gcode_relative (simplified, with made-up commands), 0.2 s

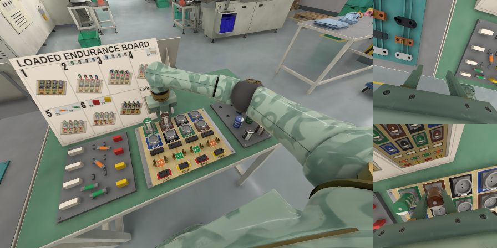R 564 -103 47, 0 0 -100, 0 -100 0, 34. L 414 436 164, 0 0 -100, 1 -100 0, 58. Base. Head -23 50. Camera 142 -30 495, 60 -25 -76, -39 -92 0

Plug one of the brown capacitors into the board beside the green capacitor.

T1 G91 G1 X0.0 Y0.5 Z-3.9 A0.0 B0.0 C0.0 S24.1
